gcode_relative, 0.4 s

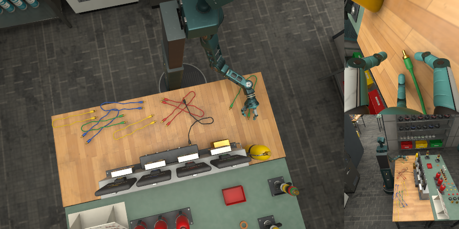R 393 -488 29, 8 -68 -73, -8 73 -68, 70, tips 0 -46 152, 36 21 154, -36 21 154. Base. Camera -242 -565 1482, 3 14 -99, 98 -21 0

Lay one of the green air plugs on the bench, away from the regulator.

G91 G1 X-5.1 Y1.8 Z32.8 A-2.2 B-0.6 C1.5 S108.8
M100 (index) 2.2 1.7 -1.1
M100 (middle) -2.3 1.3 -1.4
